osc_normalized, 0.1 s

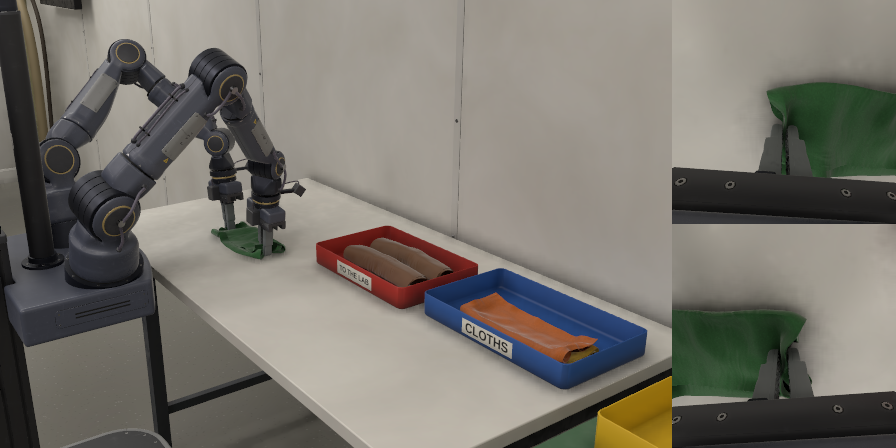R 468 -92 814, 0 13 -99, 1 -99 -13, 9. L 474 114 815, 0 -13 -99, 1 -99 13, 4. Base. Camera -366 -1709 1504, 51 79 -33, 84 -55 -2

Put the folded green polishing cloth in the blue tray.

[0.001, -0.002, 0.017, -0.025, 0.002, -0.007, 0.86, 0.000, 0.002, 0.019, 0.024, -0.001, 0.000, 0.90, 0.000, 0.000, 0.000]
